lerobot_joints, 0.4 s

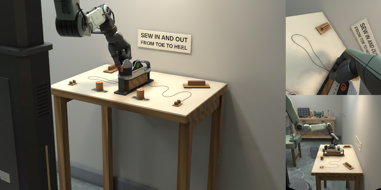R joints -21 13 81 -23 -78 11, 584 114 884, -23 -35 -91, 96 5 -26, 0, tips 18 47 149, 22 62 150, 8 53 82, -13 49 72. Torso joints 817. Base. Camera -889 -977 1380, 79 52 -33, 55 -83 1
{"j1.pos": -21.1, "j2.pos": 13.2, "j3.pos": 81.0, "j4.pos": -22.5, "j5.pos": -77.7, "j6.pos": 11.1, "grip.pos": 0, "thumb_x.pos": 18.0, "thumb_y.pos": 47.3, "thumb_z.pos": 148.9, "index_x.pos": 22.3, "index_y.pos": 62.2, "index_z.pos": 150.4, "middle_x.pos": 8.2, "middle_y.pos": 52.6, "middle_z.pos": 81.6, "ring_x.pos": -13.4, "ring_y.pos": 49.5, "ring_z.pos": 72.3, "t1.pos": 816.7, "forward.pos": 0.0, "left.pos": 0.0, "turn_left.pos": 0.0}

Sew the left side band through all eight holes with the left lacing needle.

{"j1.pos": -22.6, "j2.pos": 14.0, "j3.pos": 79.5, "j4.pos": -25.8, "j5.pos": -79.0, "j6.pos": 15.3, "grip.pos": 0, "thumb_x.pos": 19.6, "thumb_y.pos": 54.1, "thumb_z.pos": 146.9, "index_x.pos": 23.3, "index_y.pos": 55.8, "index_z.pos": 148.3, "middle_x.pos": 8.2, "middle_y.pos": 52.6, "middle_z.pos": 81.7, "ring_x.pos": -13.4, "ring_y.pos": 49.4, "ring_z.pos": 73.3, "t1.pos": 816.6, "forward.pos": 0.0, "left.pos": 0.0, "turn_left.pos": 0.0}
